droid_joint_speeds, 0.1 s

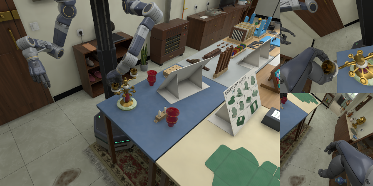R joints 74 32 -47 99 49 -90 -34, 435 -387 307, 1 1 -100, 93 38 1, 60, tips 15 9 124, 24 84 125, 6 84 125, -10 40 66, -21 39 59. L joints 11 89 -133 59 -19 59 70, 453 7 242, 0 -1 -100, 55 84 -1, 42, tips 14 -17 124, 24 -74 125, 6 -74 126, -10 -43 56, -22 -41 51. Torso joints 786. Base. Camera 1386 -27 917, -76 16 -63, 20 98 0

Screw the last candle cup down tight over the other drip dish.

[0.01, 0.01, -0.02, 0.00, 0.01, 0.01, 0.01, 0.37, 0.000, 0.000, 0.000, 0.000, 0.000, 0.000, 0.000, 0.000, 0.000, 0.000, 0.000, 0.000, 0.000, 0.000, 0.000, -0.66, -0.29, 0.28, -1.01, -0.70, 1.40, -1.27, 0.72, 0.000, 0.000, 0.000, 0.000, 0.000, 0.000, 0.000, 0.000, 0.000, 0.000, 0.000, 0.000, 0.000, 0.000, 0.000, -0.001, 0.000, 0.000, 0.00]
